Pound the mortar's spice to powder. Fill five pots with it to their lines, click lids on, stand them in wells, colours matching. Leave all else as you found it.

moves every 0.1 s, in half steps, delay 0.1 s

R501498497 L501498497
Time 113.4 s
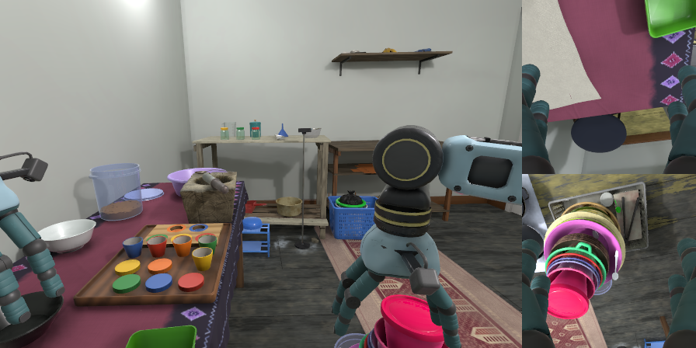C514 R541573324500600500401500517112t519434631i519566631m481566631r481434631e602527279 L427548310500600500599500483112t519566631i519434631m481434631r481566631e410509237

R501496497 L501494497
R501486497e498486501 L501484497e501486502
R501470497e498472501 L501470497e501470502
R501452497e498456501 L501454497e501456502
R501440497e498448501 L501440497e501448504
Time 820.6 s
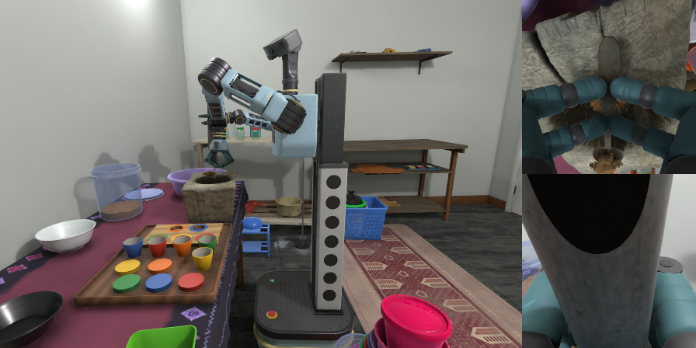C514 R415512613404505474474500596000t519512615i519483584m481480580r481510603e539527652 L452564542496598483598500480002t519509608i519491609m481492609r481507609e464474484

Re496486506
Re499486504
Re499486504
Re496486506
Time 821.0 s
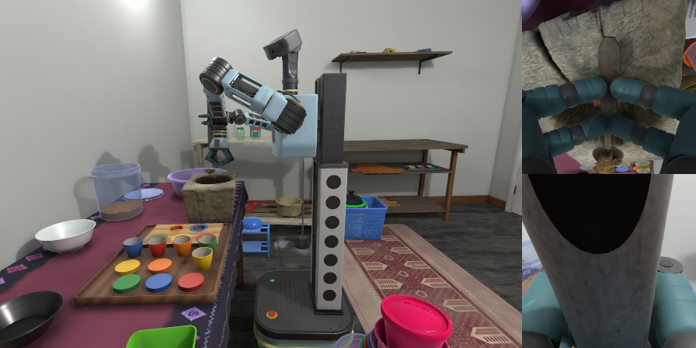C514 R415512613404505474474500596000t519512615i519483584m481480580r481510603e539527652 L452564542496598482598500480002t519509608i519491609m481492609r481507609e465474484

Re496488506
Re496488506
Re496488506
Re497490505
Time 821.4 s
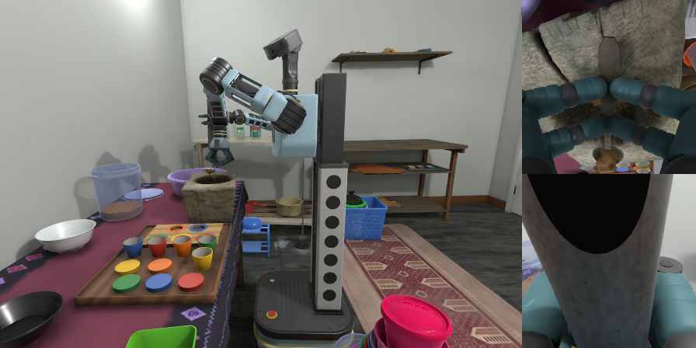C514 R415512613404505474474500596000t519512615i519483584m481480580r481510603e539527652 L452564542496598482598500480002t519509608i519491609m481492609r481507609e465474484

Re497490505
Re497490505
Re498486507 L504500486500498500500
Re498486507 L503500451500494500500
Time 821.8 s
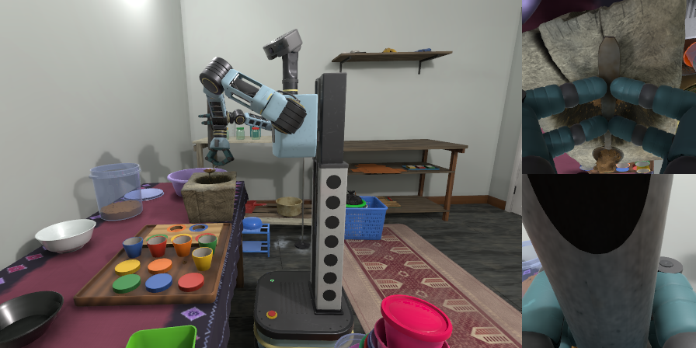C514 R415512613404505474474500596000t519512615i519483584m481480580r481510603e539527652 L452564542496598482598500480002t519509608i519491609m481492609r481507609e465474484

Re496488506 L503500413500488500500
Re496488506 L504500381500484500500
Re496488506 L505500366500482500500
Re496488506 L505500358500480500500
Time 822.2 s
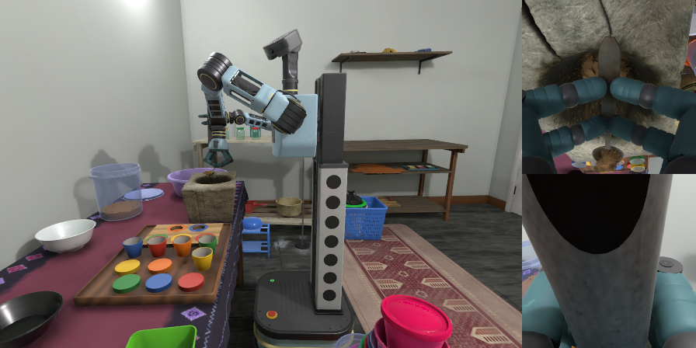C514 R415512613404505474473500596000t519512615i519483584m481480580r481510603e539527652 L452564528497598482599500486002t519509608i519491609m481492609r481507609e465470470

Re496488506 L505500358500480500500
Re496488506 L505502358497480499500
Re497488503 L505502358497480499500e527518367
Re497488503 L504504356497480499500e529548350
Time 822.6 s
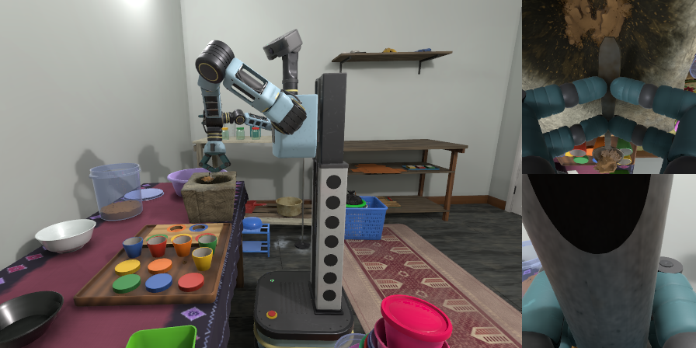C514 R415512613404505474473500596000t519512615i519483584m481480580r481510603e539527652 L452564506499598483600500497002t519509608i519491609m481492609r481507609e470468450

Rm500498505e497488503 L504510356500480500500e538576337
Re497488503 L507524357502482499500e553598338
Re495490504 L508536363504486501500e569614350
Re495490504 L513554370507488502500e587626365
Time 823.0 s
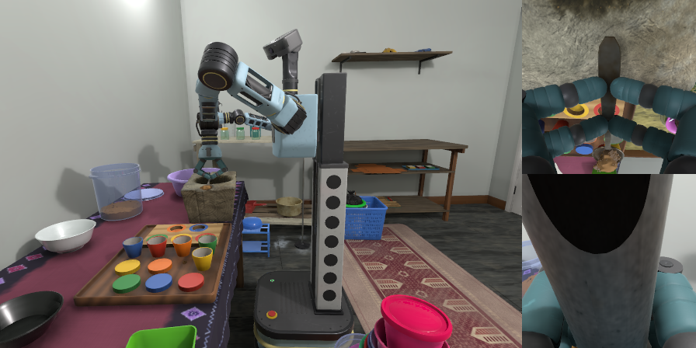C514 R415512613404505473473500596000t519512615i519483584m481480580r481510603e539527652 L453567483502599484600500508002t519509608i519491609m481492609r481507609e478482423

Re497488505 L513566378509490501500e599628384
Re496488506 L514572393511494503500e604616412
Re496488506 L513568410513496502500e605596435
Rm500497504e496488506 L510544434522498503500e602574452
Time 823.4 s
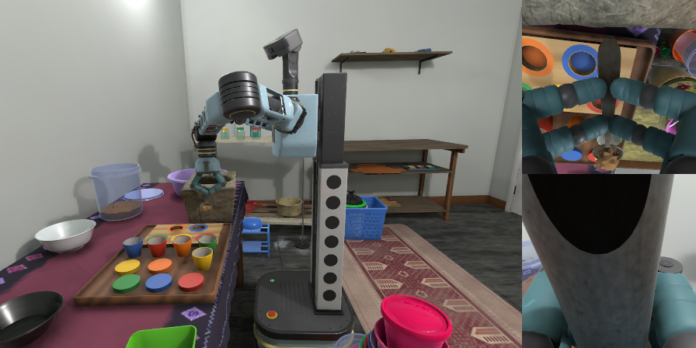C514 R415512613404505474473500596000t519512615i519483584m481480580r481510603e539527652 L454577465502600492599499512002t519509608i519491608m481492609r481507609e495502406

Re496486506 L507514458533498504500e606556464
Re496488506 L506490473540500506500
Re496488506 L506478479542500507500
Re496488506 L505470477545500509500
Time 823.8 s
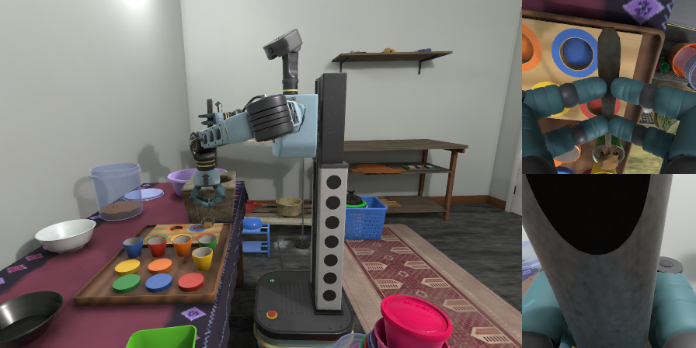C514 R415512613404505474474500596000t519512615i519483584m481480580r481510603e539527652 L455580459500599510599499513002t519509608i519490609m481492609r481507609e512510401

Re496488506 L505466477547500508500
Re496488506 L504462473549500507500
Re497490505 L504460473549500507500
Re495488504 L506462473548500506500e563530505
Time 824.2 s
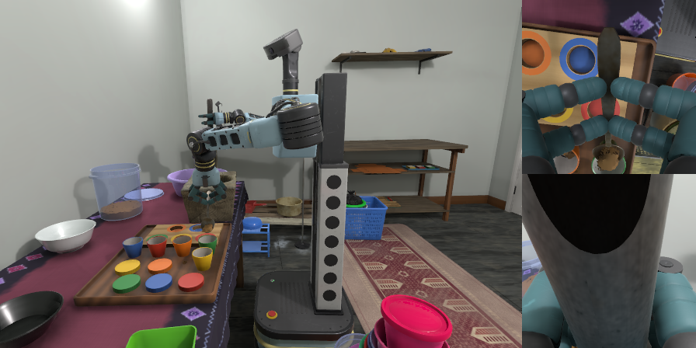C514 R415512613404505474474500596000t519512615i519483584m481480580r481510603e539526652 L455574456495593536599500513002t519509608i519490609m481492609r481507609e527514400

Re497492505 L505464471548500506500
Re497492505 L507468464548500506500
Re496488506 L507470458549500507500
Re496486506 L508472453549498507500
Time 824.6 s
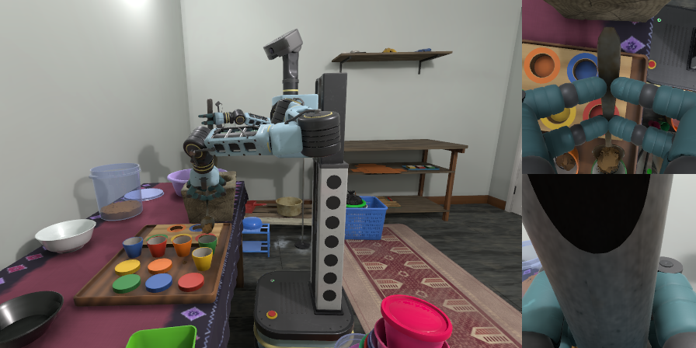C514 R415512613404505474474500596000t519512615i519483584m481480580r481510603e539527652 L456568451493580560599500513002t519509608i519490609m481492609r481507609e536519402

Re496486506 L510472453549500507500
Re497492505 L509472451548500506500
Re497490505 L508468453546500506500
Re497490505 L506456460535500505500
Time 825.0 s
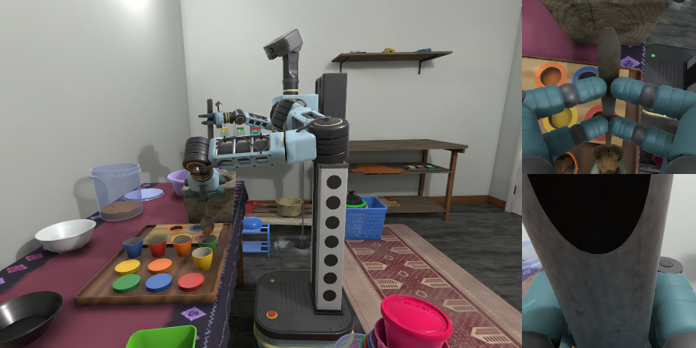C514 R415512613404505474474500596000t519512615i519483584m481480580r481510603e539527652 L457563444490560580599500513002t519509608i519490609m481492609r481507609e539522403

Re497488505 L498440467524500503500
Re496488506 L479418469
Re497492505 L457406465
Re497492505 L436406464
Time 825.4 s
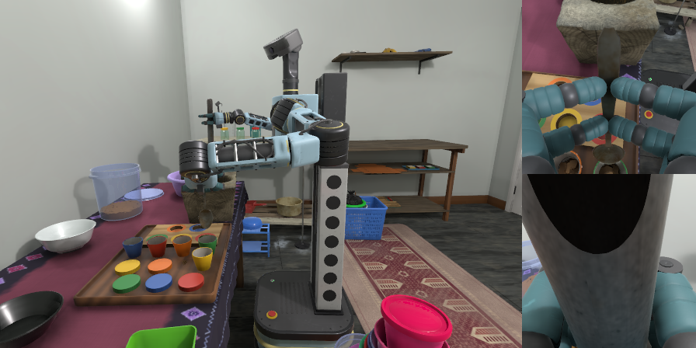C514 R415512613404505474474500596000t519512615i519483584m481480580r481510603e539526652 L455552439489548587599500513002t519509608i519490609m481492609r481507609e536521403

Re497490505 L433420467
Re499488504 L453448477
Re499488504 L477474488
Re496488506
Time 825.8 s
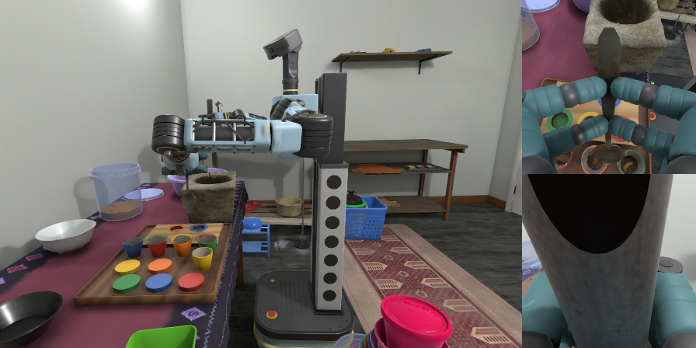C514 R415513613404505474474500596000t519512615i519483584m481480580r481510603e539527652 L445540434489548587599499513002t519509608i519490609m481492609r481507609e527516401

Re496488506
Re496488506
Re496488506
Re496488506
Re496488506
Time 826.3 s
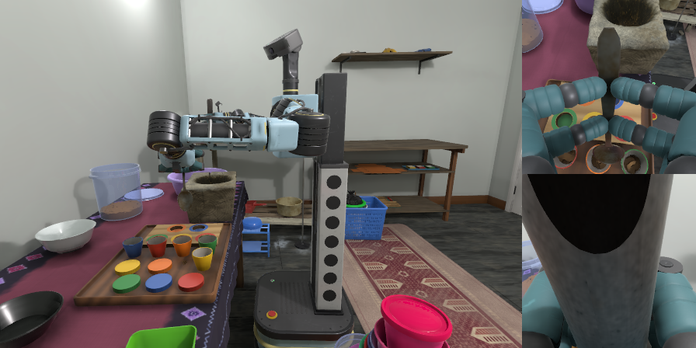C514 R415512613404505474474500596000t519512615i519483584m481480580r481510603e539526652 L445540434489548587599500513002t519509608i519490609m481492609r481507609e526517400

Re497490505 L505496523494504502500
Re497490505 L508492556484512501500
Re497490505 L510488589473520500500
Re496488506 L511486606466524498500
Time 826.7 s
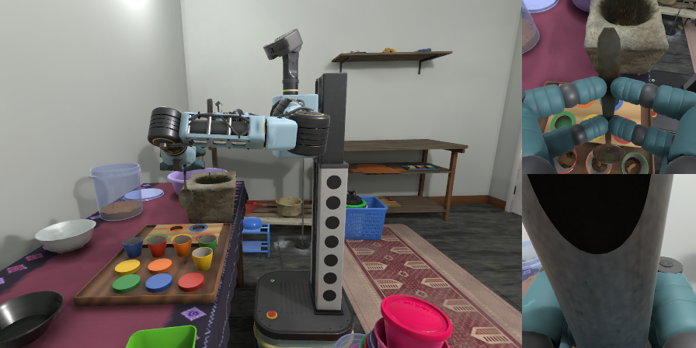C514 R415512613404505474474500596000t519512615i519483584m481480580r481510603e539527652 L445539441493555584600501508002t519509608i519490609m481492609r481507609e525516400

Re496488506 L513484611464524499500
Re496488506 L512486610465524501500
Re497490505 L512488582473518502500
Re497488505 L509492548
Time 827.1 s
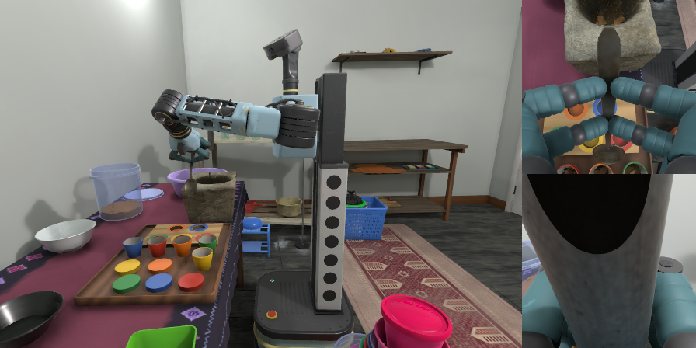C514 R415512613404505474474500596000t519512615i519483584m481480580r481510603e539527652 L447537458504570571600500494002t519509608i519490609m481492609r481507609e518511400

Re497490505
Re496488506 L505498503500502500500
Re496488506
Re496488506
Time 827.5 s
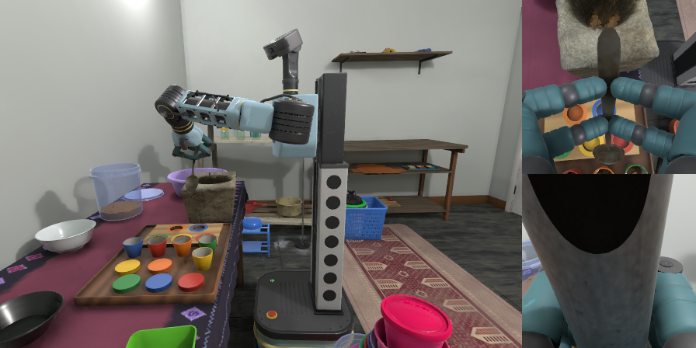C514 R415512613404505474474500596000t519512615i519483584m481480580r481510603e539527652 L447537461505572569600500492002t519509608i519490609m481492609r481507609e517510400

Re496488506
Re496488506
Re496488506 L503498510502500499500
Re496488506 L506496544506500500500
Re496488506 L507496582510502499500
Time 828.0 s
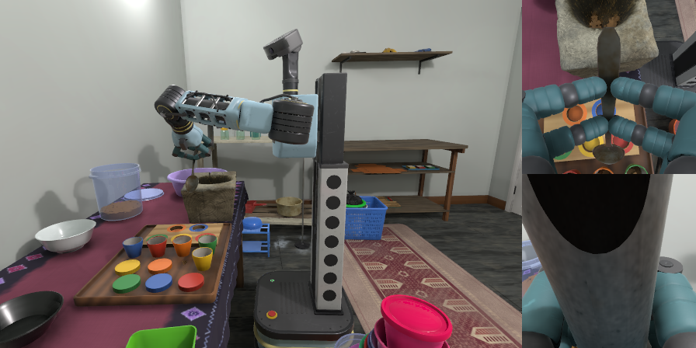C514 R415512613404505474474500596000t519512615i519483584m481480580r481510603e539526652 L447537462505571570600500492002t519509608i519490609m481492609r481507609e516510400

Re496488506 L509494613515502500500
Re497490505 L509492627516502499500
Re497490505 L512490635518502498500
Re497490505 L513490637520502498500
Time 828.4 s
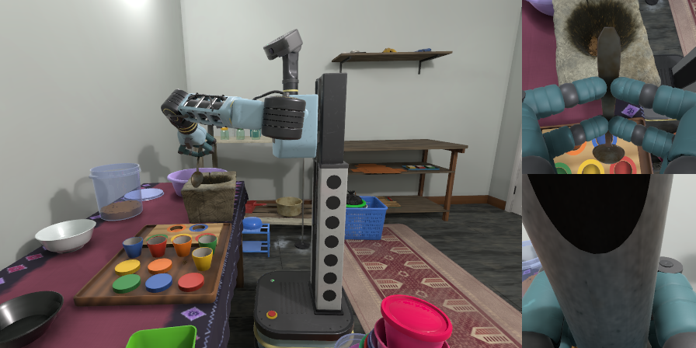C514 R415512613404505474474500596000t519512615i519483584m481480580r481510603e539527652 L448536480507566574600500491002t519509608i519490609m481492609r481507609e509506401

Re496488506 L513492637520502498500
Re496488506 L511492637521502500500
Re496488506 L511492637521502500500
Re496488506 L511490637521502500500
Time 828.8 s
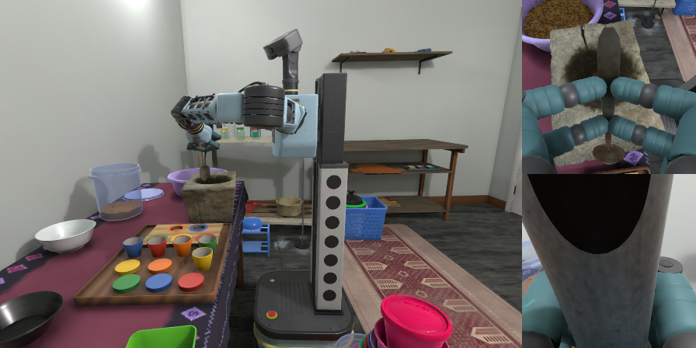C514 R415512613404505474474500596000t519512615i519483584m481480580r481510603e539527652 L449535503509558581599499489002t519509608i519490609m481492609r481507609e497500405

Re496488506 L513490637519502500500
Re495490504 L513492637519500500500e408496559
Re495490504 L513498637521500500500e406518566
Re495490504 L511512625523502499500e414546566
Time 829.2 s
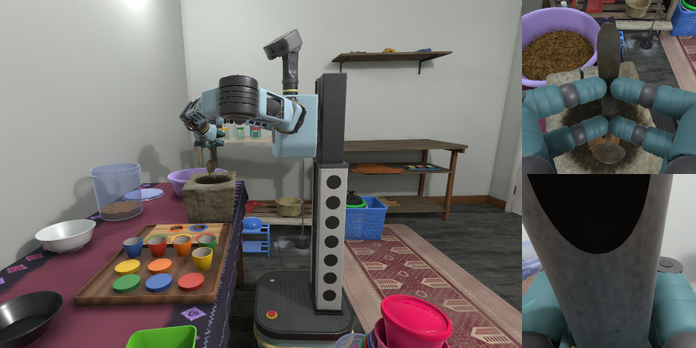C514 R415512613404505474474500596000t519512615i519483584m481480580r481510603e539527652 L450534526511550586599500488002t519509608i519490609m481492609r481507609e481497414

Re496488506 L508546590527502498500e436578548
Re496488506 L504584551527500498500
Re497484505 L504614518524498496500e490624509
Re497484505 L502626499e504616505
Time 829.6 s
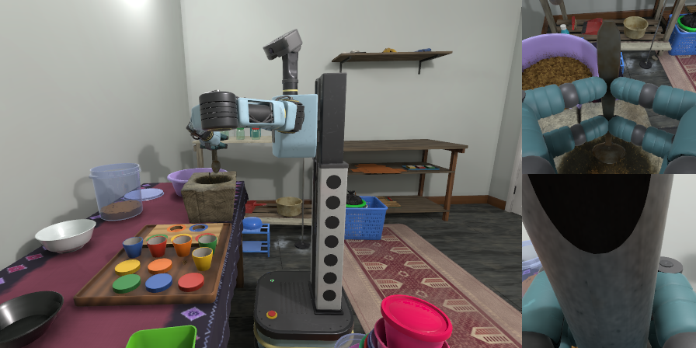C514 R415513613404505474474500596000t519512615i519483584m481480580r481510603e539527652 L450542541513538591599500486002t519509608i519490609m481492609r481507609e473511420

Re496488506 L504618492501498502500
Re496488506 L504600494485500505500
Re496488506 L505576503470500505500
Re496488506 L505556509459500505500
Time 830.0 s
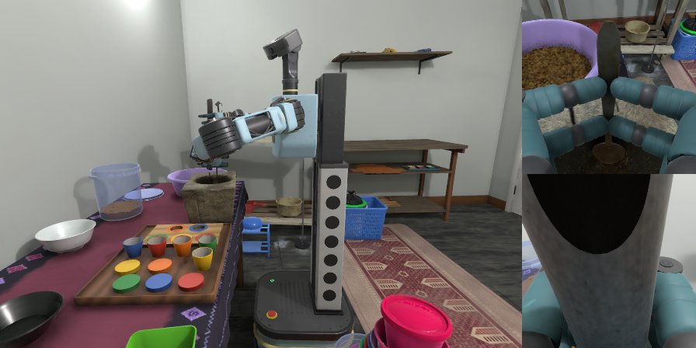C514 R415512613404505474474500596000t519512615i519483584m481480580r481510603e539527652 L451561541512539591599500487002t519509608i519490609m481492609r481507608e472519423

Re497488505 L504544513456500506500
Re497488505 L504538513452500507500
Re497488505 L504536507452500507500
Re497488505 L502532499452500507500
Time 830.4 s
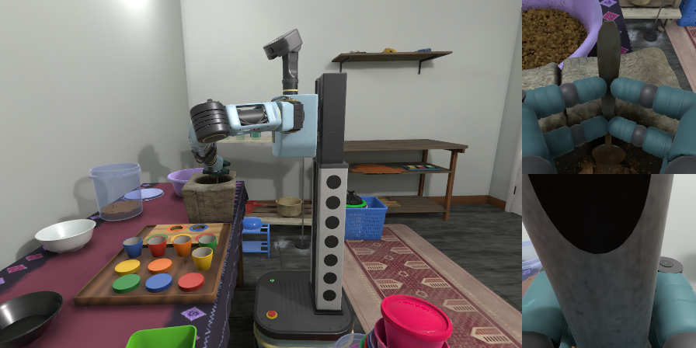C514 R415512613404505474474500596000t519512615i519483584m481480580r481510603e539527652 L451569543511561579599500486002t519509609i519490609m481492608r481507608e463503433

Re496488506 L501524491452498509500
Re496488506 L500514485451498510500
Re496488506 L499504484451500510500
Re496488506 L499500484450500508500
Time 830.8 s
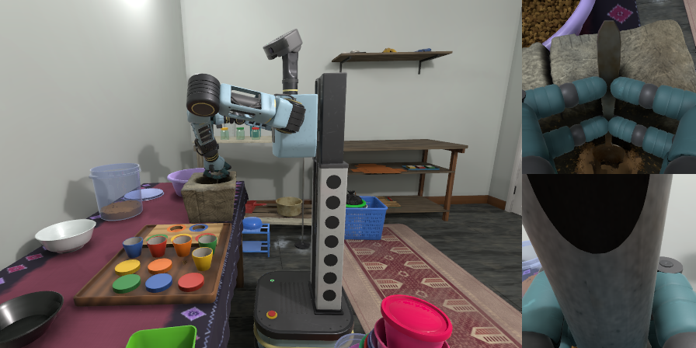C514 R415512613404505474474500596000t519512615i519483584m481480580r481510603e539527652 L451574542508580559599500487002t519509608i519490609m481492609r481507608e461486448

Re496488506 L500494485452500507500
Re496488506 L500492487452498507500
Re496488506 L503490489452500507500
Re496488506 L503490491450500508500
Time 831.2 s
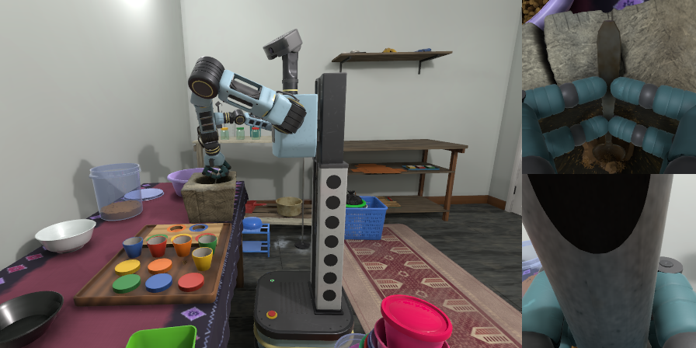C514 R415512613404505474474500596000t519512615i519483584m481480580r481510603e539527652 L450574539505594535599500487002t519509608i519490609m481492609r481507608e462476461

Re496488506 L503488491452500507500
Re496488506 L504486494452500507500
Re496488506 L504478501452500507500
Re498484507 L505468509454500506500
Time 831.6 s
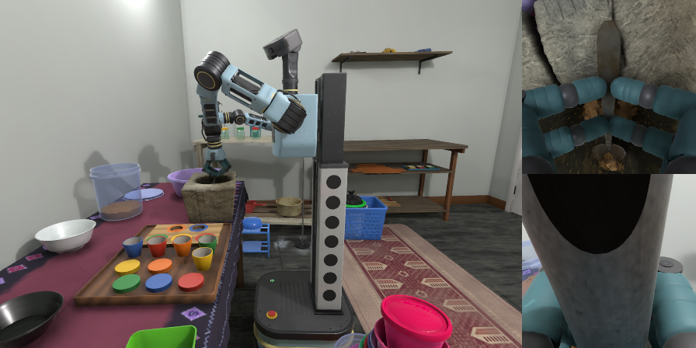C514 R415512613404505474474500596000t519512615i519483584m481480580r481510603e539527652 L450572537501600508599500487002t519509608i519490609m481492609r481507608e465471475

Re498484507 L506452517458500507500
Re496488506 L506448519466500505500
Re496490506 L507460515478500505500
Re496490506 L506478506
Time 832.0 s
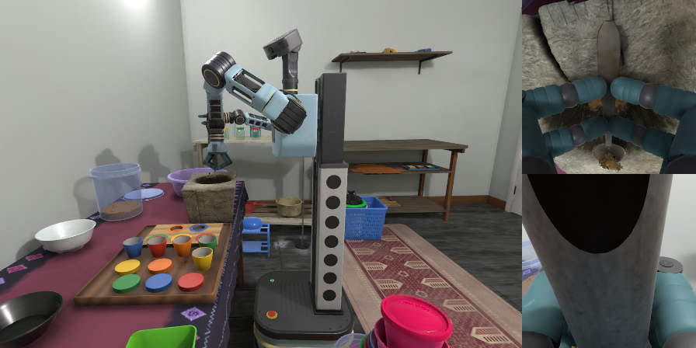C514 R415512613404505474474500596000t519512615i519483584m481480580r481510603e539527652 L450565540498599485599500487002t519509608i519490609m481492609r481507608e468469486

Re498486507
Re498486507 L501496497500500500500
Re496486506
Re496488506
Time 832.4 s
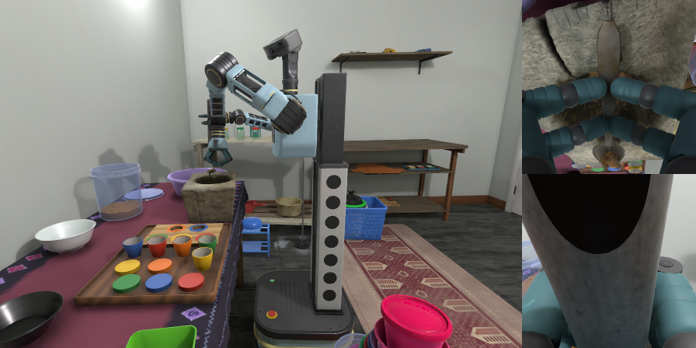C514 R415512613404505474474500596000t519512615i519483584m481480580r481510603e539527652 L450564541497598482599500487002t519509608i519490609m481492609r481507608e469469487

Re496488506
Re496488506
Re497490505
Re497490505
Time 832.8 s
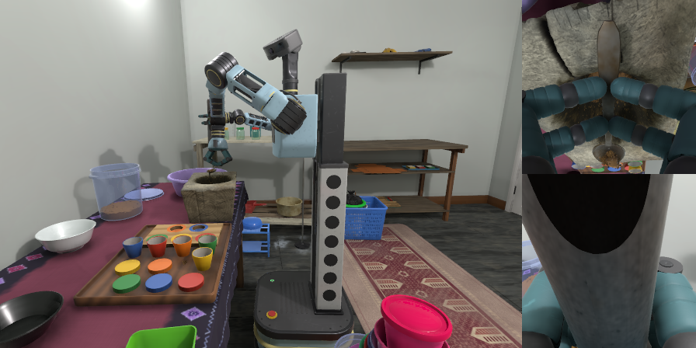C514 R415512613404505474474500596000t519512615i519483584m481480580r481510603e539527652 L450564541498598482599500487002t519509608i519490609m481492609r481507608e469469487

Re497490505
Re498486507 L500498479500498500500
Re498486507 L490500444500492500500
Re496488506 L480500406500488500500
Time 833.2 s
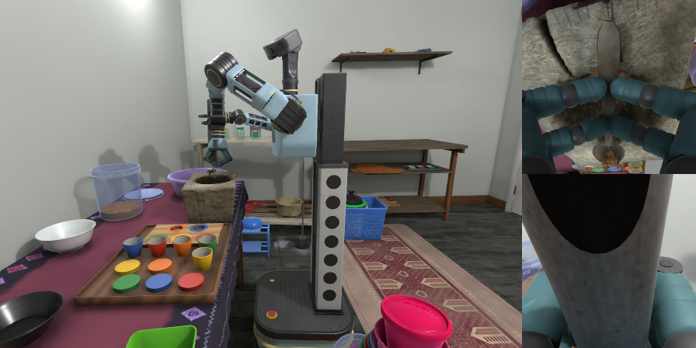C514 R415512613404505474474500596000t519512615i519483584m481480580r481510603e539527652 L450564539498598482599500487002t519509608i519490609m481492609r481507608e468469485

Re496488506 L472500379500484500500
Re497488503 L469500365500484500500e494492397
Re497488505 L468500361500482500500e488512378
Re497488503 L468502361498482501500e484534360
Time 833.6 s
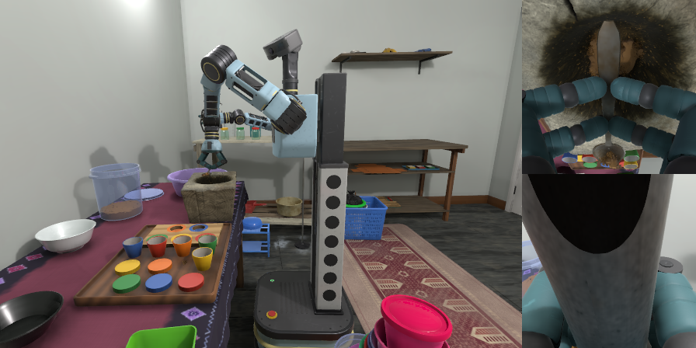C514 R415512613404505474473500596000t519512615i519483584m481480580r481510603e539527652 L445564520499598482600500496002t519509608i519490609m481492609r481507608e468466468

Re497488503 L467502359498482501500e490552352
Re497488503 L467504357498482501500e501564353
Re497488505 L467504357498482501500e514574355
Re497488505 L469510359498482501500e527582361
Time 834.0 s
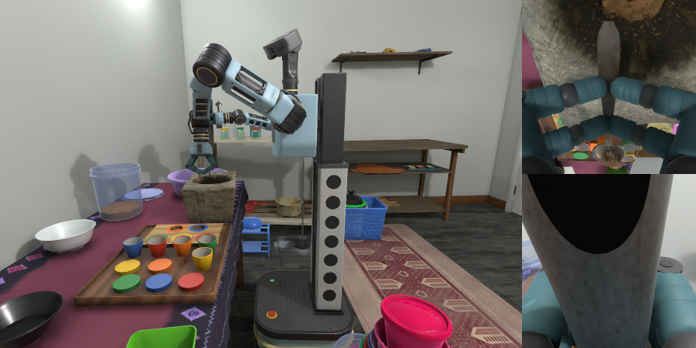C514 R415512613404505474473500596000t519512615i519483584m481480580r481510603e539527652 L439565498501598483600500506002t519509608i519490609m481492609r481507608e468475443

Re497488505 L476520359500484500500e538592370
Re497488505 L480534359503486501500e551598378
Re496488506 L487550363505488503500e562596392
Re496488506 L497564373508490504500e569588408
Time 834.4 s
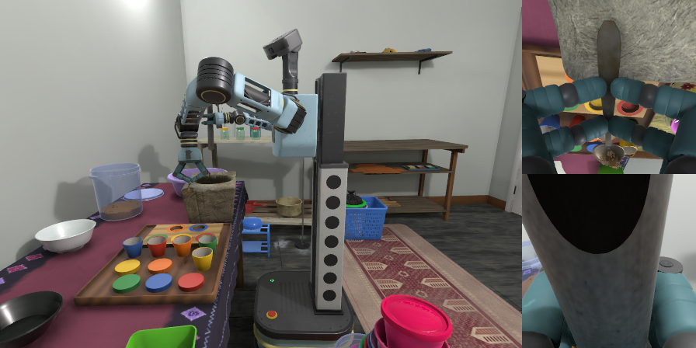C514 R415512613404505474473500596000t519512615i519483584m481480580r481510603e539527652 L435568476503599485599499514002t519509608i519490609m481492609r481507608e475491422

Re496488506 L506574387509494503500e570578425
Re496488506 L510570408516496503500
Re496488506 L510550434525498505500
Re496488506 L507520458534500508500t500497499i500505497m500505497r500496498
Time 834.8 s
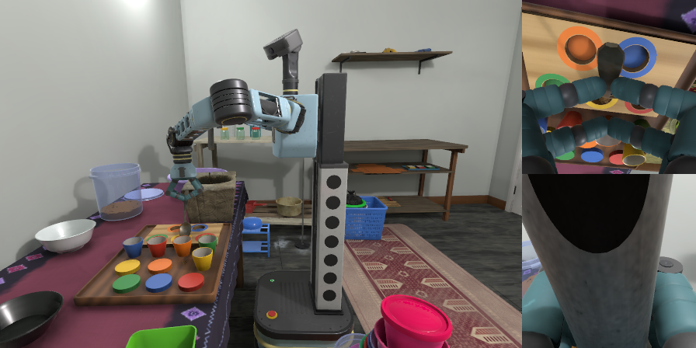C514 R415512613404505474473500596000t519512615i519483584m481480580r481510603e539527652 L435579459502600493598500518000t519507607i519493607m481493608r481505607e487502410

Re496490506 L507496475541500510500m500506497
Re496490506 L507480481545500511500
Re497488505 L507472481547500510500
Re496488506 L505468477549500509500t500497499i500504498r500495498
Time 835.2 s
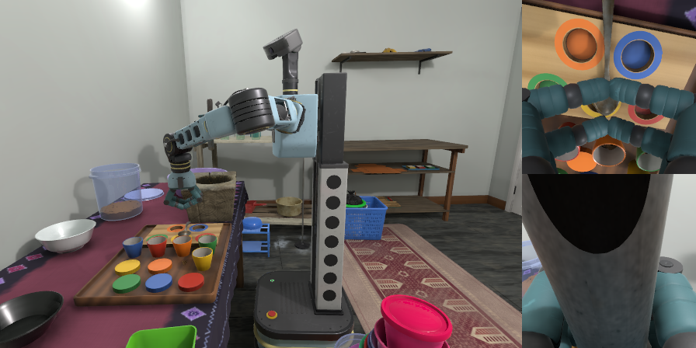C514 R415512613404505474474500596000t519512615i519483584m481480580r481510603e539527652 L436579455497599516598500518000t519506607i519494607m481494608r481505607e500506404

Re496488506 L505464477549500509500r500495497
Re496490506 L505470482538500507500t500500501i500501500m500502499r500499500
Re496490506 L505482488523500505500i500501500
Re496488506 Li500501500m500502499
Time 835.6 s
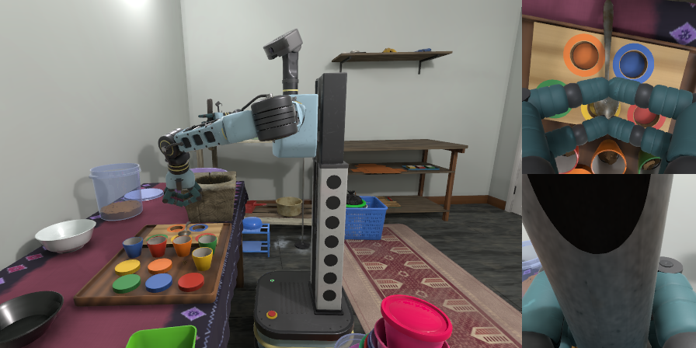C514 R415512613404505474474500596000t519512615i519483584m481480580r481510603e539527652 L436574453493591540598500518000t519506608i519493608m481494609r481506608e510509401

Re496488506 Li500501499m500502498
Re496488506 Lt500499499r500499499
Re498486507 Li500501499
Re496488506 Lm500502498
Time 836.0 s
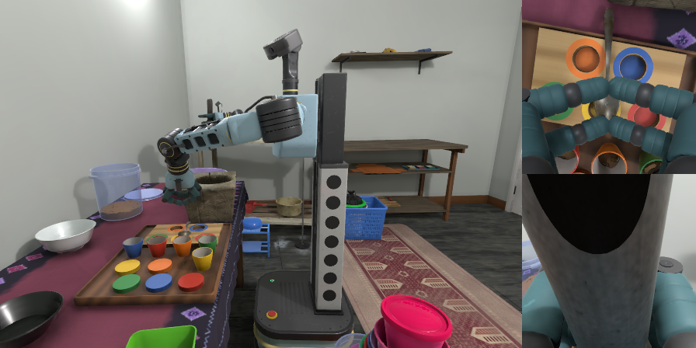C514 R415512613404505474474500596000t519512615i519483584m481480580r481510603e539527652 L436574453492590542598501518000t519506609i519493608m481493609r481506608e511509401

R504492499
R504492499
Lm500501499
Lt500503505i500496506m500496506r500502504
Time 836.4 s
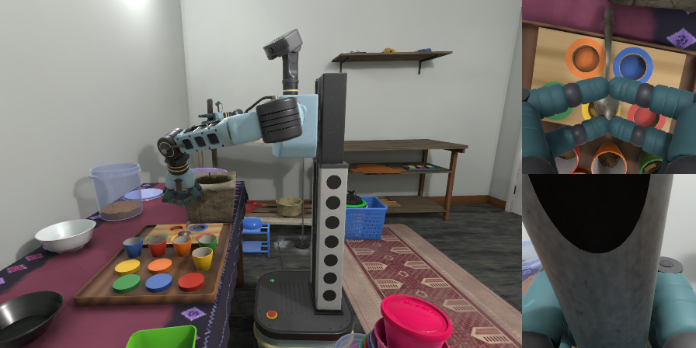C514 R415512613404505474474500596000t519512615i519483584m481480580r481510603e539527652 L436574453492590542598501518000t519506608i519493608m481493609r481506608e511509401

Lt500521519i500479519m500479519r500521520
Lt500543524i500457524m500456524r500545525
Lt500553517i500446517m500445517r500556518
hold
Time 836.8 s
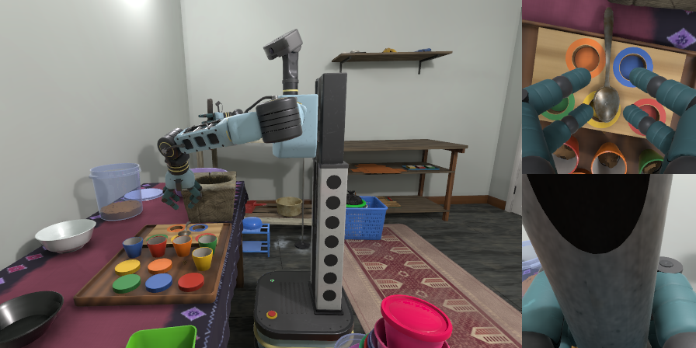C514 R415512613404505474474500596000t519512615i519483584m481480580r481510603e539527652 L436574453492590542598501518067t519543633i519460632m481460633r481540633e511509401

Lt500520499
Lt500509498i500489498m500489497r500511498
Lm500496498
Lt500498499i500504499m500503499r500496499
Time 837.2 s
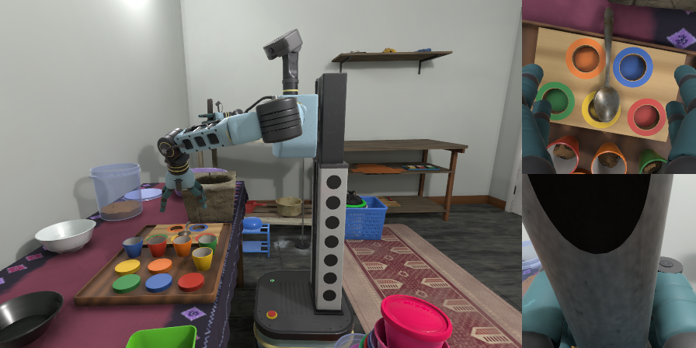C514 R415512613404505474474500596000t519512615i519483584m481480580r481510603e539527652 L436574453492590542598501518112t519565631i519435631m481434631r481565631e511509401

L503504495494500500500t500489500i500511500m500512500r500489500
L504508492487500498500t500488500i500512500r500489500
L503512491480500496500t500489500i500511500m500511500r500489500
L503514491478502497500t500489500i500511500m500510500r500489500
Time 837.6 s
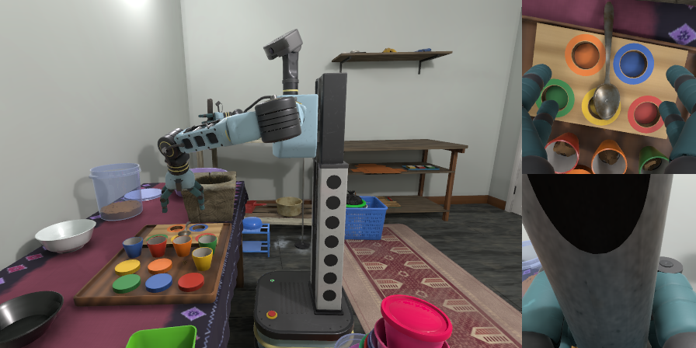C514 R415512613404505474474500596000t519512615i519483584m481480580r481510603e539527652 L436575452493593536598500518091t519553631i519446631m481446632r481555632e509509401

L503514489475502495500t500489500i500511500m500510500r500489500
L503514489476502497500t500489500i500511500m500510500r500489500
L503514489476500497500t500490500i500511500m500510500r500489500
L503514489478500497500t500496500i500504500m500509500r500496500
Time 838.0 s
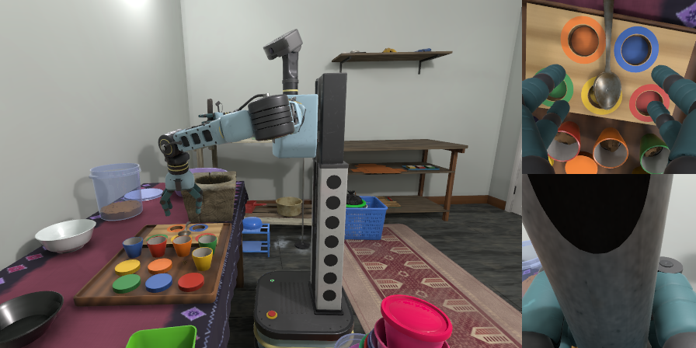C514 R415512613404505474474500596000t519512615i519483584m481480580r481510603e539527652 L436578450495597524599501517066t519541631i519458631m481457632r481542632e505508402

L503514489477500495500t500496500i500504500m500503500r500496500
L503514491475500495500i500502500m500504500r500497500
R503494495 L503514491475500495500t500497499i500505499m500503499r500495499
L503514491476502497500t500499500i500502500m500502500r500498500
